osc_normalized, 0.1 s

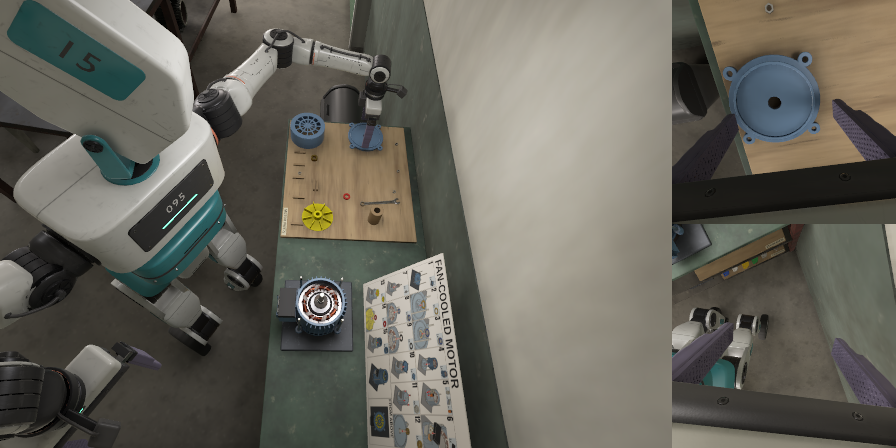R 309 -315 357, 0 0 -100, 0 -100 0, 128. L 269 685 72, 0 0 -100, 49 -87 0, 123. Base. Camera 556 -174 1019, -17 44 -88, 85 51 9

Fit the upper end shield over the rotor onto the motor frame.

[0.000, 0.000, 0.000, 0.000, 0.000, 0.000, -1.00, -0.004, 0.028, -0.004, -0.009, -0.006, 0.021, -0.92, 0.000, 0.000, 0.000]
